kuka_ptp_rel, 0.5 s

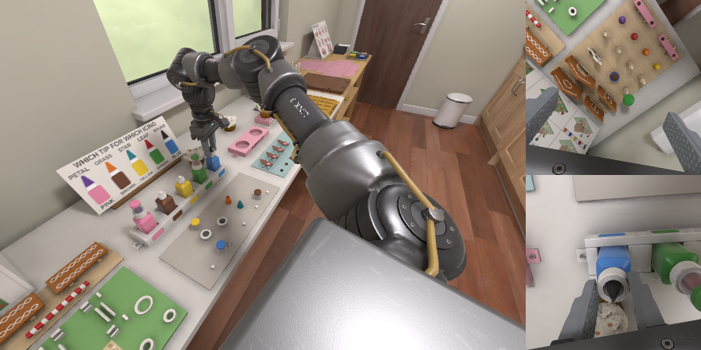R joints 107 33 -126 53 -77 27 91, 636 -454 105, 1 0 -100, -32 95 -1, 31. L joints 156 37 -132 115 -75 46 -159, 421 320 332, 0 0 -100, -72 69 1, 110. Torso joints 676. Base. Camera 101 -67 553, 45 -59 -67, -79 -61 0

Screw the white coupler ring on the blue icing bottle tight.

R: PTP_REL {A1 -0.14, A2 0.03, A3 0.70, A4 0.02, A5 -0.59, A6 -0.75, A7 49.41}
R: GRIP(25.2)
